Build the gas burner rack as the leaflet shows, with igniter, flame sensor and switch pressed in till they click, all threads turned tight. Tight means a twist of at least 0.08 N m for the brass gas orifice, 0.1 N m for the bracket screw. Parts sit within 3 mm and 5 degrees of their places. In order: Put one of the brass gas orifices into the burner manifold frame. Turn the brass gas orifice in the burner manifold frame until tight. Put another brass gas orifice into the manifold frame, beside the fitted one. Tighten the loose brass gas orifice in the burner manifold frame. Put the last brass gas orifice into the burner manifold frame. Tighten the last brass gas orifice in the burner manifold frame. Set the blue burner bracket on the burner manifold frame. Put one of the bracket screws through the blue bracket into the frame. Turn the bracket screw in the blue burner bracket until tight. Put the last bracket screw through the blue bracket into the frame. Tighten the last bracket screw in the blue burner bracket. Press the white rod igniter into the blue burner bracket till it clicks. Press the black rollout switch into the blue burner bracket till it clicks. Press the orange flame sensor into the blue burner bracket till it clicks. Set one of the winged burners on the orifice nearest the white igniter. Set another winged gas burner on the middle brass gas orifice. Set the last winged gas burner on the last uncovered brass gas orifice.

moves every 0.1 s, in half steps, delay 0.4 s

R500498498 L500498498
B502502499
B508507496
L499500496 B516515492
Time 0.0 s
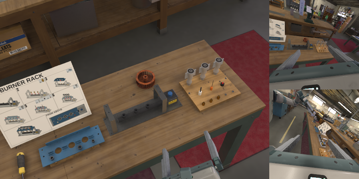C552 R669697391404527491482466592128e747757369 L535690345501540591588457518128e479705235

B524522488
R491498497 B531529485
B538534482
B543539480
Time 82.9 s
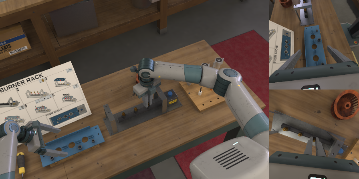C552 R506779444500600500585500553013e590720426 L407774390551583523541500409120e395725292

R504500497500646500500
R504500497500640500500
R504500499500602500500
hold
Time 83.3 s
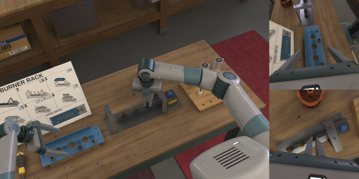C552 R506779444500600500596500472013e589724425 L407774391551583523541500409120e395725292

hold
R504500499500506500500
hold
hold
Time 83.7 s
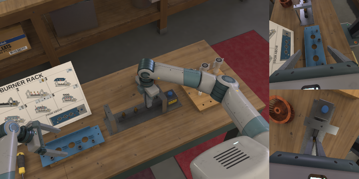C552 R506779443500600500550500413013e588727424 L407774390551583523541500409120e395725292

hold
R502500500500500500510
hold
R502500498
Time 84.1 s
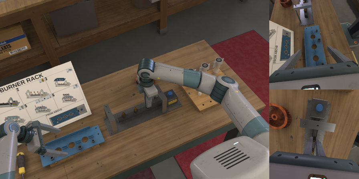C552 R506779443500600500541500409013e588728424 L407774390551583523541500409120e395725292

R502498498
R502498498500472500500e501474508
R502498498500426500500e509442517
R502496500500384500500
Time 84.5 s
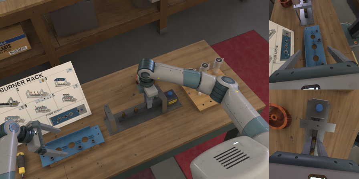C552 R506779444500600500541500409023e588728424 L408774391551583523541500409120e395725292

R504496499500360500500
R504496499498352500500
R504498499498350500500
R502498500498352500500
R502498498500352500500
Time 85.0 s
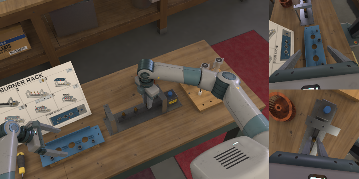C552 R506779443501600500568500426023e589722426 L408774390551583523541500409120e395725292

R502496498500352502500
R504496497500352502500
R504498499498354500500
R502498500500354500500
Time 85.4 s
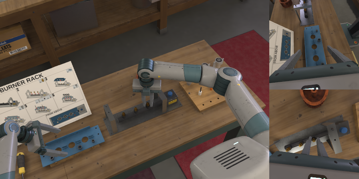C552 R506779443501600500600499501023e590717427 L408774390551583523541500409120e395725292

R502498500500354500500
R502498500500354500500
R502498500500354500500
R504498497500354500500
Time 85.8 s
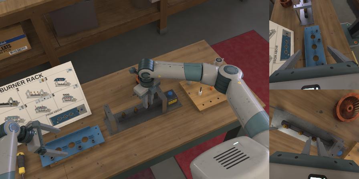C552 R506779443500600500566500575023e590715427 L408774390551583523541500409120e395725292

R502498498500352500500
R504498499500352500500
R502498500500352500500
R502498500498354500500
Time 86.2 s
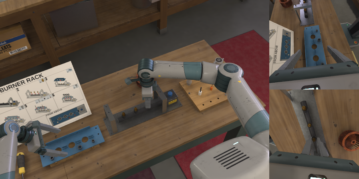C552 R506779444500600500490500599023e590713428 L407774390551583523541500409120e395725292

R502498498498354500500
R504498497500354500500
R504498499500354500500
R504496499500352500500
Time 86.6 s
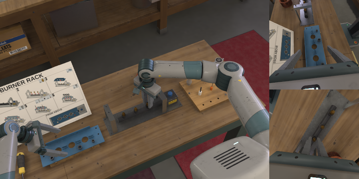C552 R506779443500600501419500559023e590711428 L407774390551583523541500409120e395725292

R502496500500352500500
R502498498500378500500
R502498498500422500500
R502498500500464500477
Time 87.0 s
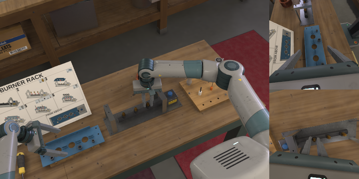C552 R506779443500600500402500481023e591709428 L407774390551583523541500409120e395725292

R502498500
hold
hold
R504498499500526500500
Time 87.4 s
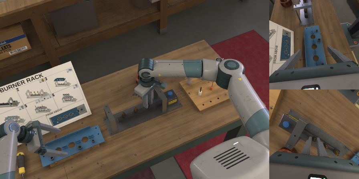C552 R506779443500600500438500422023e590708428 L407774390551583523541500409120e395725292

R504498499502570500500
R504498499502610500500
R504498499500634500500
R504498499500642500500
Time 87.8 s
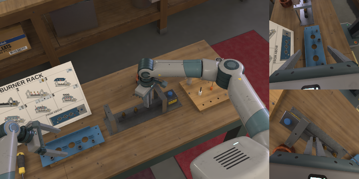C552 R506779443500600500442500418013e590708428 L407774390551583523541500409120e395725292

R504498499500646500500
R504498499500646500500
R504498499500648500500
R504498501502648500500
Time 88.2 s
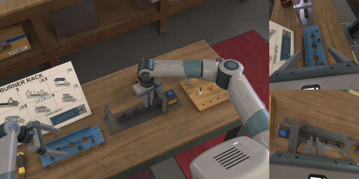C552 R506779443500600500410500455013e590709428 L407774390551583523541500409120e395725292

R504498501502648500500
R504498499500646500500
R504498499500646500500
R504500499500646500500
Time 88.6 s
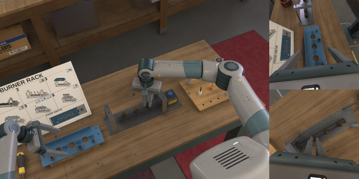C552 R506779443500600500407500536013e590710428 L407774390551583523541500409120e395725292

R506500499500648500500
R506500499500648500500
R506500499500648500500
R506500499500646500500
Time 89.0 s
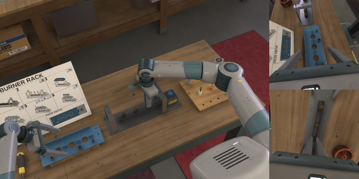C552 R506779443500600500463500593013e590712428 L407774390551583523541500409120e395725292

R506500499500646500500
R504500499500646500500
R504500499500648500500
R504500499500648500500
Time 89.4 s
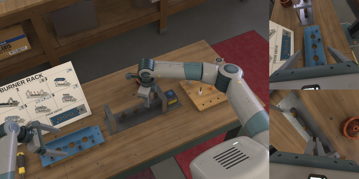C552 R506779443500600500544500590013e590714427 L407774390551583523541500409120e395725292

R504500499500648500500
R504500499500650500500
R504500499500652500500
R504500499500654500500
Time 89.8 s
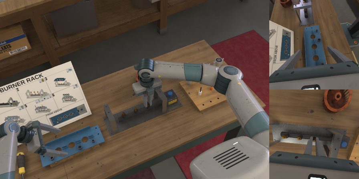C552 R506779443500600500596500528013e590716427 L407774390551583523541500409120e395725292

R504500499500628500500
R504500499500582500500
hold
hold
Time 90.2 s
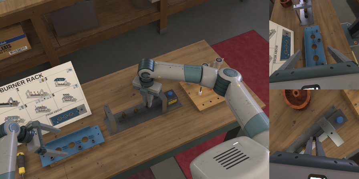C552 R506779443500600500585500447013e590719426 L407774390551583523541500409120e395725292

hold
hold
R504500499500500500510
hold
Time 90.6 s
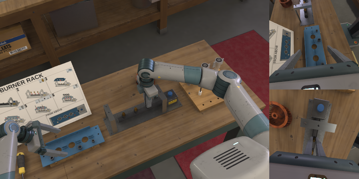C552 R506779443500600500543500410013e589721426 L407774390551583523541500409120e395725292

hold
hold
R502496498500492500500
R502496498500452500500
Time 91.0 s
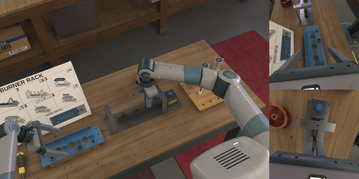C552 R506779443500600500542500409021e589721426 L407774390551583523541500409120e395725292

R502498498500404500500
R502498498500368500500
R502498498500352500500
R502496500500350500500
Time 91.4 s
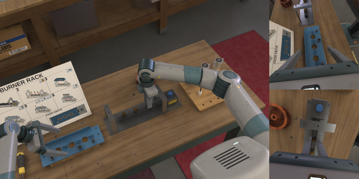C552 R507779444500600500542500409023e589722426 L408774390551583523541500409120e395725292

R502498500500350500500
R502498500498352500500
R502498500498354502500
R502498500500354502500
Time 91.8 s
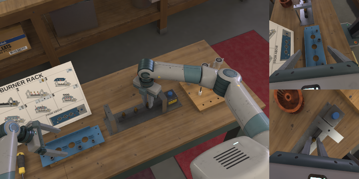C552 R506779443501600500587500451023e589719426 L408774390551583523541500409120e395725292

R504498497500354502500
R502498498500352500500
R504498499500352500500
R502498500500354500500
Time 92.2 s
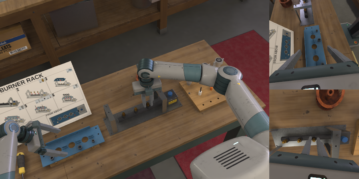C552 R506779444501600500595499532023e590716427 L407774390551583523541500409120e395725292

R502498500500354500500
R502498498500354500500
R502498498500354500500
R504496499500354500500
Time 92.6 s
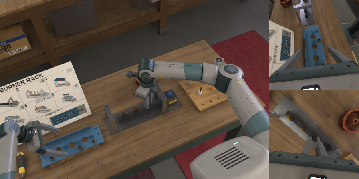C552 R506779443500600500540500592023e590714427 L408774390551583523541500409120e395725292

R504498499500352500500
R504498499500352500500
R502498498500352500500
R502498498500354500500
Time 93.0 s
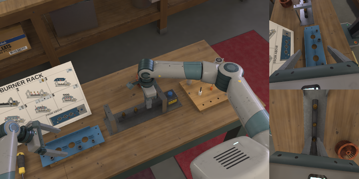C552 R506779443500600500460500592023e590712428 L407774390551583523541500409120e395725292

R502498500500354500500
R502498500500354500500
R502498500500354500500
R502498500500360500500
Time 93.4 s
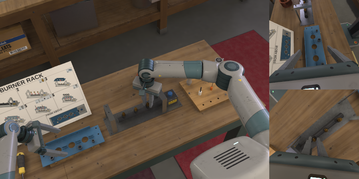C552 R506779443500600500405500532023e591710428 L408774390551583523541500409120e395725292

R504498497500398500500
R504498497500444500477
hold
hold
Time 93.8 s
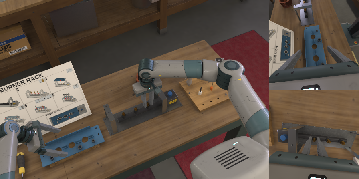C552 R506779443500600500413500452023e591709428 L407774390551583523541500409120e395725292

hold
R504498499500508500500
R504498499500546500500
R504498499500590500500
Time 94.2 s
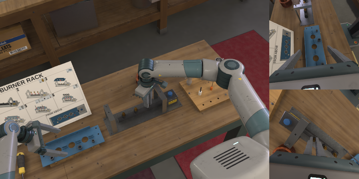C552 R506779443500600500442500419013e591708428 L407774390551583523541500409120e395725292

R504498499500624500500
R504498499500640500500
R504498499500646500500
R504498499500648500500
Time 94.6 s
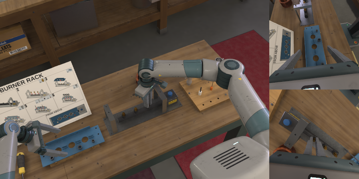C552 R506779443500600500437500422013e591708428 L407774390551583523541500409120e395725292

R504498499500646500500
R504498499500646500500
R504498499500646500500
R504498499500648500500
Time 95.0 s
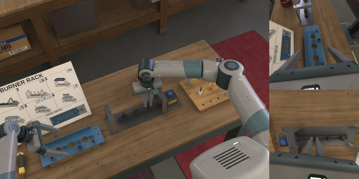C552 R506779443500600500401500485013e591709428 L407774390551583523541500409120e395725292

R504498499500648500500
R504498499500648500500
R504498499500648500500
R504498499500646500500
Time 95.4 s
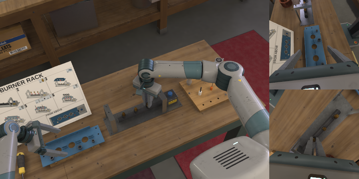C552 R506779443500600500422500562013e591711428 L407774390551583523541500409120e395725292

R506498499500646500500
R506498499500646500500
R506498499500648500500
R504498499500648500500
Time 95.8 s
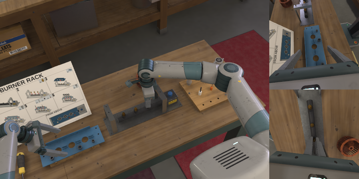C552 R506779443500600500494500600013e590713428 L407774390551583523541500409120e395725292

R504498499500648500500
R504498499500646500500
R504498499500646500500
R504498499500646500500
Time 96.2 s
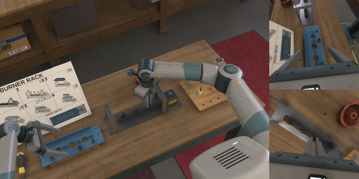C552 R506779443500600500569500572013e590715427 L407774390551583523541500409120e395725292

R504498499500648500500
R504498499500650500500
R504498499500646500500
R504498499500610500500
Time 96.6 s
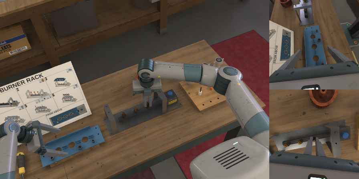C552 R506779443500600500600500497013e590717427 L407774390551583523541500409120e395725292

hold
hold
hold
R504498499500502500500
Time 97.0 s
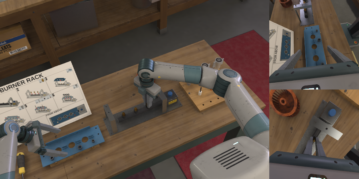C552 R506779443500600500565500424013e590720426 L407774390551583523541500409120e395725292

hold
hold
R504498499500500500510
hold
